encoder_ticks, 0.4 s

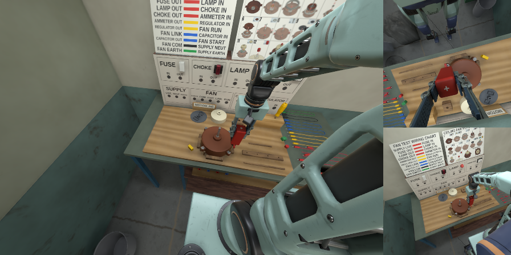R joints -20 1 -18 127 0 53 0, 367 7 259, 0 -1 -100, -2 100 -1, 41. Torso joints 452. Base. Camera -6 149 722, 61 12 -78, 19 -98 0
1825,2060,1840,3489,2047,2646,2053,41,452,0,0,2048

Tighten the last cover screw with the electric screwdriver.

1825,2064,1840,3493,2049,2640,2050,31,451,0,0,2048
